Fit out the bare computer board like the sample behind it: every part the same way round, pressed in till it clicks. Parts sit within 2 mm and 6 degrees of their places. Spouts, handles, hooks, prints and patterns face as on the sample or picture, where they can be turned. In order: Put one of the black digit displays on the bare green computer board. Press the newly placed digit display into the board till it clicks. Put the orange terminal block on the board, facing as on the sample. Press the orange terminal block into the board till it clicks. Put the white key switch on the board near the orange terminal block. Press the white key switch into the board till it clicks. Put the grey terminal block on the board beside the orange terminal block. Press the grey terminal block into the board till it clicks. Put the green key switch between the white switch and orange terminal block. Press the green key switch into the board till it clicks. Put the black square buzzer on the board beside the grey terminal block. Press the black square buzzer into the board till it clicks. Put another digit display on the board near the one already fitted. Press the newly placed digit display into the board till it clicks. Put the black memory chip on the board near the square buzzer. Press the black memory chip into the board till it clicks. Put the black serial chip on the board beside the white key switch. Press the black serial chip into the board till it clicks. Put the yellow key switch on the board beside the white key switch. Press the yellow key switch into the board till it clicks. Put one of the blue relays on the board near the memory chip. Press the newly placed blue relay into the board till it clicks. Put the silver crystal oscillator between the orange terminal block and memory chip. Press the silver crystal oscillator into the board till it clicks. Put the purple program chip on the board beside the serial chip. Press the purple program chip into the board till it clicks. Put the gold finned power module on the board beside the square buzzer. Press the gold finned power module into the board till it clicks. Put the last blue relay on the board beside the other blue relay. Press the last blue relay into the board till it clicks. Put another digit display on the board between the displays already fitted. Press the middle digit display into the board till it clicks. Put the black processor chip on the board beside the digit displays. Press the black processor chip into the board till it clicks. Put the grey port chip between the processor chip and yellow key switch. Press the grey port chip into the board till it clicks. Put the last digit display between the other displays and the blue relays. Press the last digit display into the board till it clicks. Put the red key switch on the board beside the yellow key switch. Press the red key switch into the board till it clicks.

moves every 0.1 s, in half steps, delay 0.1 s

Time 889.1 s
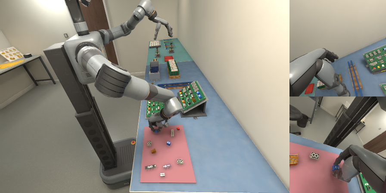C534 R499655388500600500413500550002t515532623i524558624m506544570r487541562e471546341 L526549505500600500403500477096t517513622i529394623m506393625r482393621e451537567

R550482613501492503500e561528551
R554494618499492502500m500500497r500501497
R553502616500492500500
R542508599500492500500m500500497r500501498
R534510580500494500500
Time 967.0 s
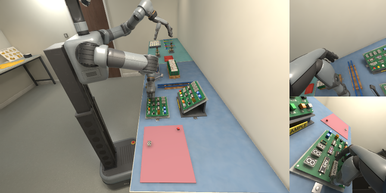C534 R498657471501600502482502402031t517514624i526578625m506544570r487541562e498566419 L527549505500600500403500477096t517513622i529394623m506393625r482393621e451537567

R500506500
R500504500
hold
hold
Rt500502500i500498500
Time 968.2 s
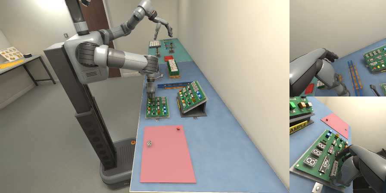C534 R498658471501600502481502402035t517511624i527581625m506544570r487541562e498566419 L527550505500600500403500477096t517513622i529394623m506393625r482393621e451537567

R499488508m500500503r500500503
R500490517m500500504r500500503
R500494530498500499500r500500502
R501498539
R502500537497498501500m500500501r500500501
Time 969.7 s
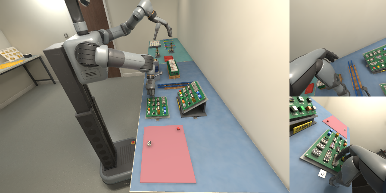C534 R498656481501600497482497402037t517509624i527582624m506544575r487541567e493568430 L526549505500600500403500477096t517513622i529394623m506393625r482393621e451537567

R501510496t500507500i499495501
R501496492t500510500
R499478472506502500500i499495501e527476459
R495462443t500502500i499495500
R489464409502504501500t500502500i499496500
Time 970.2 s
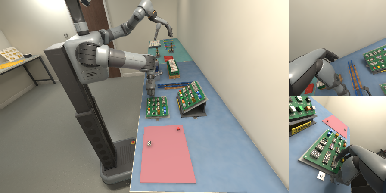C534 R498656479501600499482499402027t517517624i526578625m506544575r487541567e496566426 L527550505500600500403500477096t517513622i529394623m506393625r482393621e451537567

R487476387501506503500t500502499i499495499m500500499
R485488374499506502500t500501500i500498500m500500501
R485496372500506500500t500501500m500500501
R487500373500506500500i500501500m500500501e498470391
R485502374499506502500e490466397
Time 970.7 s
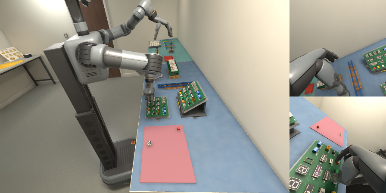C534 R495649448501600501477501403022t517520624i526572625m506544575r487541567e502558397 L527549505500600500403500477096t517513622i529394623m506393625r482393621e451537567

R485500374497506501500m500500499
R485500374497504501500
R485500372497504501500
R485500374500506500500
R485500374500506500500
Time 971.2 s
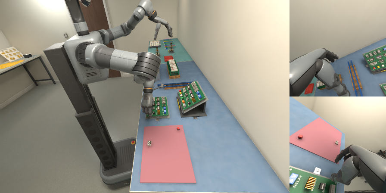C534 R491649413500600500472500404022t517520624i526573625m506544575r487541567e495548368 L527549505500600500403500477096t517513622i529394623m506393625r482393621e451537567

R487502375498506499500
R486508376498506499500
R485514385499504502500
R489524405500504500500
R493534428498504499500
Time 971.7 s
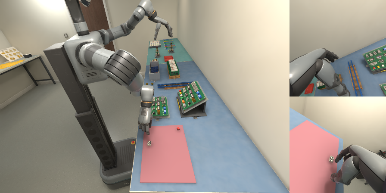C534 R487650380500600501468501405022t517520624i526573625m506544575r487541567e477539345 L527549505500600500403500477096t517513622i529394623m506393625r482393621e451537567

R496534458
R500526483
R499514496
R500504500
hold
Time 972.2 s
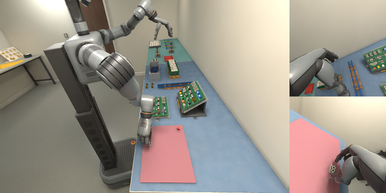C534 R486658369500600500466500406022t517520624i526573625m506544575r487541567e474540343 L527550505500600500403500477096t517513622i529394623m506393625r482393621e451537567

hold
R500510500e510502508
R500518500t500503500i500498500
R502518501t500505500i500495500
R499514502t500505500
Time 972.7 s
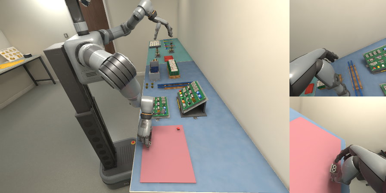C534 R486660369500600500466500406021t517521624i526572625m506544575r487541567e475541344 L527549505500600500403500477096t517513622i529394623m506393625r482393621e451537567

R499508502t500505500i500495500
Rt500504500i500495500
Rt500499500i500498500
Rt501503499i500497499
R500498500t501507498i500494498m500500497r500500498
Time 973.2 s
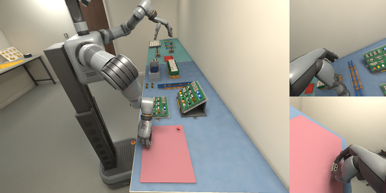C534 R486662369500600500466500406013t517526624i525567625m506544575r487541567e476542345 L527549505500600500403500477096t517513622i529394623m506393625r482393621e451537567

R501486503500502500500t501511497i499491497r500500497
R503470510500506500500m500500497
R512454532500518500500t501510498i499491498m500500497r500500497
R524446559500532500500m500500497r500500497
R535456587500546500500m500500497
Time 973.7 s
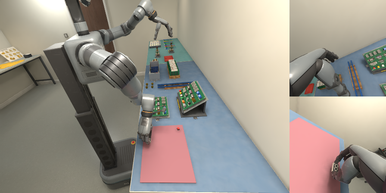C534 R487656372500600500460500408011t516527623i525566625m506544571r487541563e476539344 L527549505500600500403500477096t517513622i529394623m506393625r482393621e451537567

R545472609499558502500t502509498i499490497m500500497r500500497
R548486618499564502500
R547494620499564502500m500500497r500501497
R545498620499564502500e550530568
R546500618502564501500e544526568
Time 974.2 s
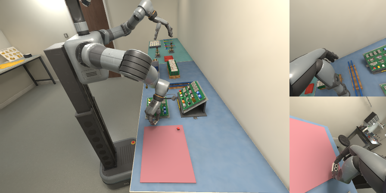C534 R497649397500600499423500436011t516527623i525566625m506544567r487541559e489543358 L527550505500600500403500477096t517513622i529394623m506393625r482393621e451537567

R548500618502564501500t503509498m500501498r500501498
R548500618500564500500
R546504616500564500500
R546510609502562501500e519528560
R539518594502552501500
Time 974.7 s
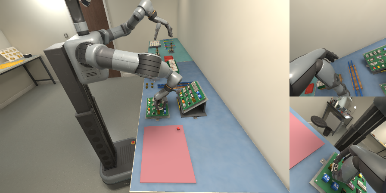C534 R511649432499600499400499498012t517527623i525566625m506545564r486542556e499551375 L527549505500600500403500477096t517513622i529394623m506393625r482393621e451537567

R531524574502542501500
R518528545501526498500
R508528520501512498500
R502518505
hold
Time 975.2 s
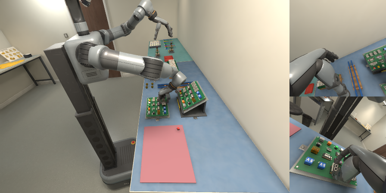C534 R517655449498600500405498530012t517527623i525566625m506545563r486542556e501559387 L527549505500600500403500477096t517513622i529394623m506393625r482393621e451537567

R501502498
hold
hold
hold
R500502500501498498500
R500506500
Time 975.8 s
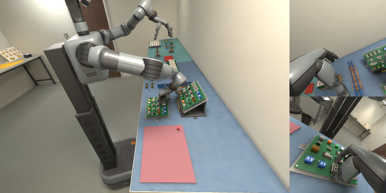C534 R518656450498600500405498530012t517527623i525566625m506545563r486542556e500559387 L527550505500600500403500477096t517513622i529394623m506393625r482393621e452537567

R497508501500498500500
R497506501
R497506501
R500506500
R500504500
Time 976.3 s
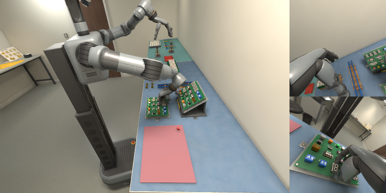C534 R518657450499600500404499529012t517527623i525566625m506545563r486542556e500560387 L527550505500600500403500477096t517513622i529394623m506393625r482393621e452537567

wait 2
Rt501505499i500495499
Rt500501500i500500501
Rt500499500i500501500
R500500500t500498500i500501500
Rt500498500i500502499
R500496500t500497500i500503500
R500490500
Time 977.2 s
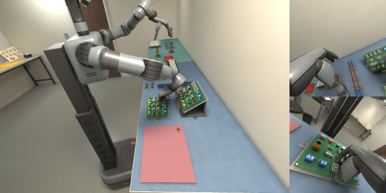C534 R517658450499600500404499529016t516525623i525568625m506545563r486542556e500560388 L527550505500600500403500477096t517513622i529394623m506393625r482393621e451537567

R502484501m500499504r500499503
R507484498m500499507r500499505
R515488499499498497500m500498507r500500506
R526494498m500500506r500499506
R530500498499496497500m500500505r500499505
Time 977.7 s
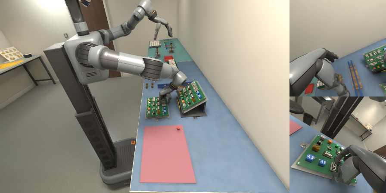C534 R520654450500600500404500528018t516523623i526570625m506543571r487542562e501559387 L527549505500600500403500477096t517513622i529394623m506393625r482393621e451537567

R520508498m500501503r500499504
R506516500e500504513
R498524499t501499500e500506513
R498532499
R501532498i500502501
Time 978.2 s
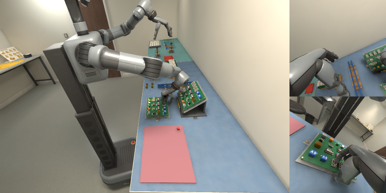C534 R523655450500600500404500527017t517522623i525568624m506544574r487540567e501560391 L526549505500600500403500477096t517513622i529394623m506393625r482393621e451537567

hold
R505530498i501505502
Ri501506502
R505528498i501506502
R505518498i501507502
R504504495t499502500i500503502m500500501
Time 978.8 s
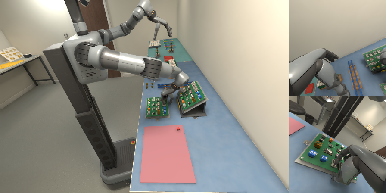C534 R523656450499600499404499527018t517522623i525568624m506544574r487540567e501560392 L526549505500600500403500477096t517513622i529394623m506393625r482393621e451537567

R505488487t500505500i500499501
R504474472i500497500
R507470445501498496500t500500501i500498499
R509478419501496498500t500503499i500495499m500500499r500500499e491472446
R514488399500494500500t500501500i500499500m500500499r500500501e489476447
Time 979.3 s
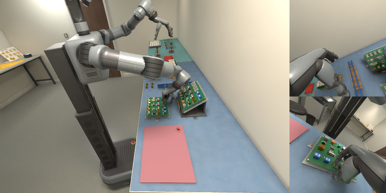C534 R525651443501600499403501526014t517526624i525567625m506544575r487540567e501556384 L527550505500600500403500477096t517513622i529394623m506393625r482393621e451537567

R520494388500494500500t500502499r500499500e482482443
R520500382499494502500t500505499i500497499m500500498r500500499e482488449
R519502384499494502500t500499500i500501500m500500501r500500499e480490455
R517506390500494500500t500502500i500498500m500499500e482496462
R515512395t501505499i500495499m500500497r500500497e485500471
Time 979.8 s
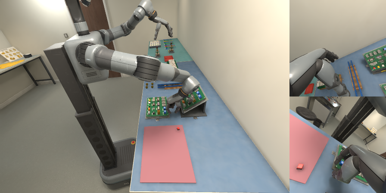C534 R529650413500600500402500521008t517529623i525564624m506544574r487540566e496551369 L527550505500600500403500477096t517513622i529394623m506393625r482393621e451537567

R513520415498496499500t501508498i500492498m500500497
R509528438t499498501i500502501m500500502r500500502
R508528465500498500500r500500503
R503522484t499494502
R501512496
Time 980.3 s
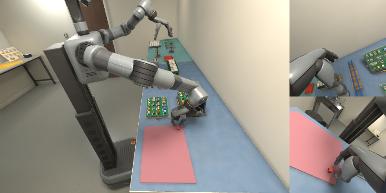C534 R532655392500600500402500518007t517530623i525563624m506543574r487540566e493554365 L527549505500600500403500477096t517513622i529394623m506393625r482393621e451537567

hold
hold
hold
R500510500500498500500
R500520500t500504500i500497500
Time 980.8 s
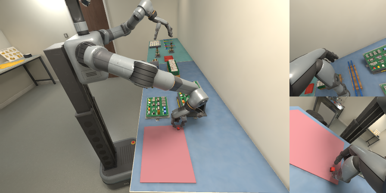C534 R532657392500600500402500517010t517528624i525565625m506543575r487540566e493555366 L527549505500600500403500477096t517513622i529394623m506393625r482393621e451537567

R500522500500498500500t500507500i499495500
R500516500
R500510500t500506500i499495500
Rt500505500i499495500
R498500499t501502499i500498499
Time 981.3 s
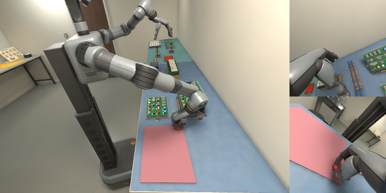C534 R533661392500600500401500516001t516534624i525560625m506543575r487540566e493558368 L527549505500600500403500477096t517513622i529394623m506393625r482393621e451537567

Rt501506498i499495498m500500498r500500499
R500498500t502510496i499491496m500500497r500500497
R499488502i499490496m500500497
R497474508t502510497i499489496m500500497r500500497
R488456523500502500500m500500497r500500497e500466483
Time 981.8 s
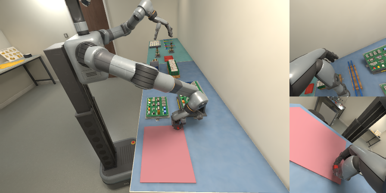C534 R532660392500600500401500516000t516536623i525559625m506543573r487540564e493558367 L527550505500600500403500477096t517513622i529394623m506393625r482393621e451537567

R478446545499504502500m500500497r500500497e501458485
R465454570499506502500m500500497r500500497
R452468594499508502500
R448482607500510500500m500500497r500501497
R447492609502510501500e512494519
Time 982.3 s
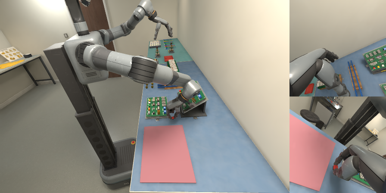C534 R525649407500600499402500520000t516536623i525559625m506544568r487540560e493549364 L527549505500600500403500477096t517513622i529394623m506393625r482393621e451537567

R445498608501510503500m500500497
R447500609501510503500r500501499
R447500609502510501500
R445500608502510501500t503510497m500501499r500501499e517512542
R445500608500510500500e520510552
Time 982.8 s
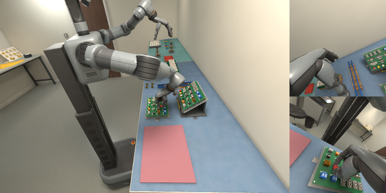C534 R510648437499600500404499529000t516536623i525559625m506544565r487542557e497551372 L527550505500600500403500477096t517513622i529394623m506393625r482393621e451537567

R447500609500510500500e518516557
R448504607502510501500e514522558
R450510599502508501500e511518559
R459518581502508501500
R470524562
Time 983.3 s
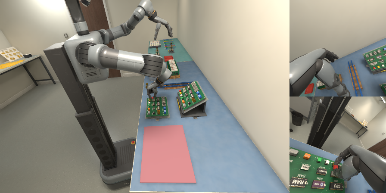C534 R496649466499600500407499538000t516536623i525559625m506545564r486542557e501555388 L527550505500600500403500477096t517513622i529394623m506393625r482393621e451537567

R481526536
R493522514503502499500
R499514504
hold
R501500498500500500500
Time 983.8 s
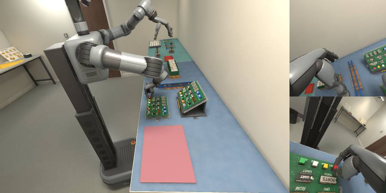C534 R491655476499600501409499540000t516536623i525559625m506545564r486542557e501561395 L527549505500600500403500477096t517513622i529394623m506393625r482393621e451537567

hold
R500500500
R500502500
R500506500
R497508501
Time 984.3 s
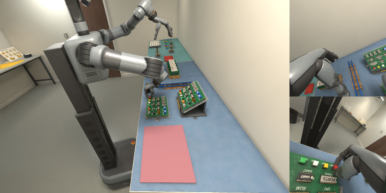C534 R491656476499600501409499541000t516536623i525559625m506545564r486542557e501561395 L527549505500600500403500477096t517513622i529394623m506393625r482393621e451537567

R497506501
R500506500500502500500
R500506500
hold
hold
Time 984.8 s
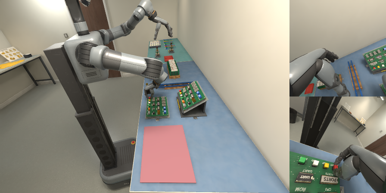C534 R491657476499600501409499541000t516536623i525559625m506545564r486542557e501562395 L526549505500600500403500477096t517513622i529394623m506393625r482393621e451537567

hold
Rt502505499i500495499
Rt500499500i500499500
Ri500501500
Rt500498500i500501500
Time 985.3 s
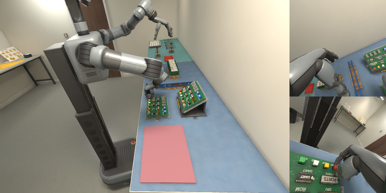C534 R491657476499600501409499541001t516535623i525560625m506545564r486542557e501562395 L527549505500600500403500477096t517513622i529394623m506393625r482393621e451537567

Rt500498500i500502500
R500496500t500497500i500503500
R500488500
R502482501t500498500m500499503r500499502
R504482499t501498500m500500506r500499505e506484502
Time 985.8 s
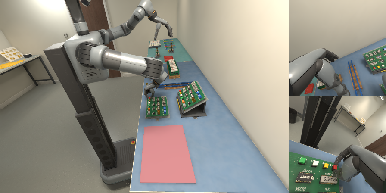C534 R491656476499600501409499541006t516531623i525563625m506545564r486542557e501562395 L527550505500600500403500477096t517513622i529394623m506393625r482393621e451537567

R509486499499498497500m500499507r500499505
R518494498m500500506r500499506
R520500497499498497500m500500505r500499505
R513508498r500499504
R504514501m500500502
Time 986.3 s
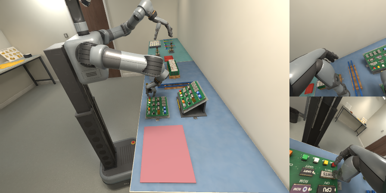C534 R495654475501600500408501540007t517530623i525563625m506544573r487540564e502559395 L527549505500600500403500477096t517513622i529394623m506393625r482393621e451537567

R497522501r500500501
R497530501
R503530499i500503501
Ri500506502
Ri500508503
